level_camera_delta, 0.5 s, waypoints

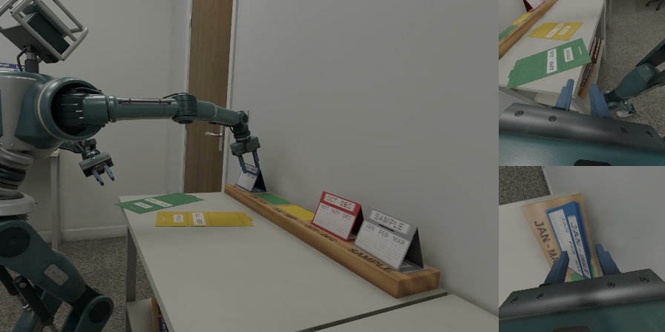R 22 212 1385, 31 93 18, 84 -36 41, 50. L -521 277 1259, 65 49 -58, -76 41 -50, 30. Base. Camera 340, 1 15 99, 100 -7 0

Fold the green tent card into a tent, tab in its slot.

R438450471497499506500 L500500500 B500500500
